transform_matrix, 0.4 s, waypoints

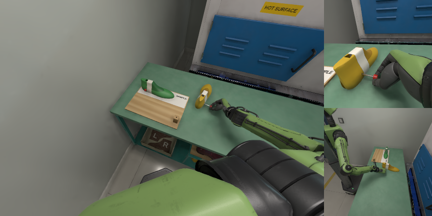R 432 -471 27, 49 33 -81, 65 -75 8, 4, tips 15 31 124, 16 57 126, 7 44 66, -10 42 59. Base. Camera 118 -23 657, 53 -18 -83, -31 -95 0
matrix: 0.582 0.651 0.488 0.432 0.564 -0.755 0.335 -0.471 0.586 0.080 -0.806 0.027; gripper: 0.004; thumb: 0.015 0.031 0.124; index: 0.016 0.057 0.126; middle: 0.007 0.044 0.066; ring: -0.010 0.042 0.059
base: 0.000 0.000 0.000

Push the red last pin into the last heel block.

matrix: 0.577 0.650 0.495 0.434 0.565 -0.755 0.333 -0.469 0.590 0.087 -0.803 0.027; gripper: 0.001; thumb: 0.016 0.037 0.123; index: 0.016 0.051 0.124
